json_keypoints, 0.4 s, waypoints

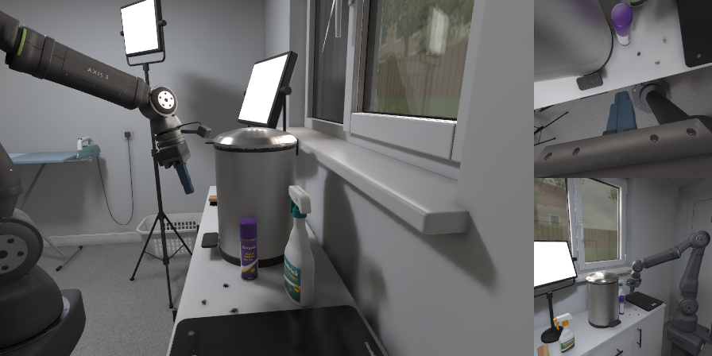R 336 209 1049, 26 -1 -97, -1 -100 1, 0. Camera 456 -556 1268, 11 96 -25, 99 -11 -1
{"arm": {"points": [305.1, 209.7, 1165.3, 336.1, 218.6, 1049.3, 335.9, 198.6, 1049.4]}}

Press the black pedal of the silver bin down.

{"arm": {"points": [301.8, 314.5, 1034.1, 350.3, 324.2, 924.3, 350.2, 304.2, 924.4]}}
